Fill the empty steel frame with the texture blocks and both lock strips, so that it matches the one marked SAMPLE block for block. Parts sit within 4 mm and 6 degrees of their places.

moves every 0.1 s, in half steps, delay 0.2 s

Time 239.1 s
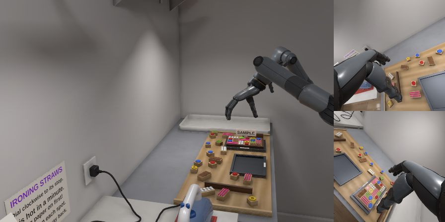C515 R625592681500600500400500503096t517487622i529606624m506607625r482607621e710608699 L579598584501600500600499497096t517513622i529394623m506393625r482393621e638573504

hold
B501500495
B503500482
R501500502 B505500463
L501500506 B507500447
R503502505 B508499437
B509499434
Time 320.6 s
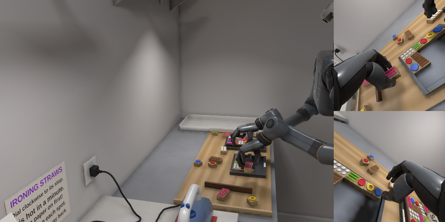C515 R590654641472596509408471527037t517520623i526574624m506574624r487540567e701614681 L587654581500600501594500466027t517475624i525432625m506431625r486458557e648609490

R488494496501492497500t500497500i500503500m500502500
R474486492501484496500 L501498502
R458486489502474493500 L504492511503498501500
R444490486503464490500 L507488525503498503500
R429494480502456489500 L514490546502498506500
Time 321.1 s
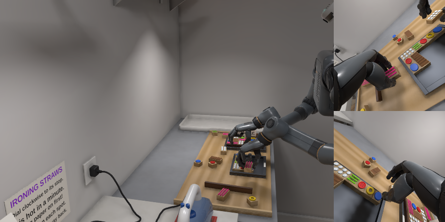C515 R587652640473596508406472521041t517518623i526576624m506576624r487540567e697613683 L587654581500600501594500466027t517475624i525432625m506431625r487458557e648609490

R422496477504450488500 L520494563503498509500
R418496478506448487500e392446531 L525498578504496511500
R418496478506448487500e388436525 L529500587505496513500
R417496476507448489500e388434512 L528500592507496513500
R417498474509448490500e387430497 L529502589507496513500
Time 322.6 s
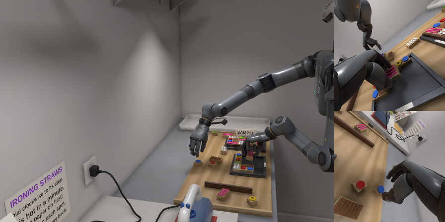C515 R536656625491599508441501420042t517517623i526577624m506576624r487540567e630580675 L599657621480598509594522473027t517475624i525432625m506431625r486458557e648624521

R500500500
hold
hold
R500512500 L497510499497500503500
R497526499498502501500 L497522499495500504500
R497540499 L497530499
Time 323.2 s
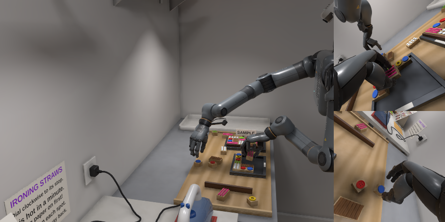C515 R535657625490599508441501420042t517517623i526577624m506576624r487540567e630580675 L599658621480598509594522473027t517475624i525432625m506431625r486458557e648624521

R497546499498502501500 L499532496
R499544498 L499528496
R501534497500502500500 L499522498
R499522498 L500514494
R500514500 L499506490
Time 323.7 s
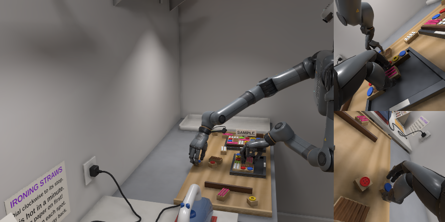C515 R535668624490599507439500421042t517517623i526577624m506576624r487540567e630585669 L598665620478597507593523472027t517475624i525432625m506431625r487458557e648624521

R500506500 L498502494
hold
hold
Rt500503500i500498500m500498500 Lt500492499i500505499m500503499
Rt500508500i499492500m500492500 Lt500497500i500502500m500501500
R500500500t500511500i499489500m500489500 Lt500501500i500499500m500499500
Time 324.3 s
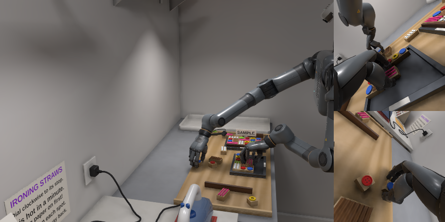C515 R535670624490599507439500421042t517517623i526577624m506576624r487540567e630586666 L598667619478597507593523472027t517475624i525432625m506431625r487458557e649624520

Rt500501500i500500501m500499500 Lt500501500i500498500
Rt501504500i500499500m500499500r500500498 Lt500502500i500498500m500498500
Rt501509499i500498499m500498499r500500497 Lt500502500i500497500m500497500
Rt501511498i500495498m500495498 Lt500503500i500497500m500497500
Ri500495499m500495499r500500497
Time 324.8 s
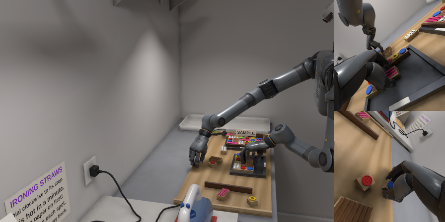C515 R535670624490599507439500421030t517524623i526571625m506570624r487540566e630586666 L598667619478597507593523472032t516478624i526430625m506429625r486458557e649624520

Ri500494499m500495499r500500497
Rm500495499
Rr500500497
Rt501509498
L502500499501500504500
R500494500i500495499r500501498 L504496501504500518500t501502500
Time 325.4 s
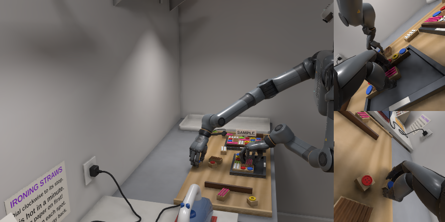C515 R535670624490599507439500421027t517526623i526570624m506569624r487540561e630586666 L598667619478597507593523472036t516480624i526427625m506427625r486458557e649624520

R500484500 L508492499508500529500t501500500i500499500r500501503e497496484
R500468500 L511490500511502532500r500501505
R502458499r500501498 L509490501511502530500r500501505
R500452500e499474528 L499494503507500519500i500500499r500501506
R500452500 L487498505r500501505
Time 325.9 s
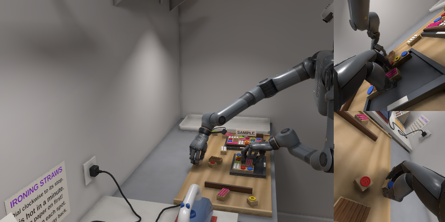C515 R535667624490599507439500421027t517526623i526570624m506569624r487541558e630585669 L599665619462592512588540474037t517480624i526426625m506427625r487459559e648623518

R500462500 L479500505
R500474500 L479500505r500500502
R500486500 L480500503
R500494500 L482500502i500501500
L486500503
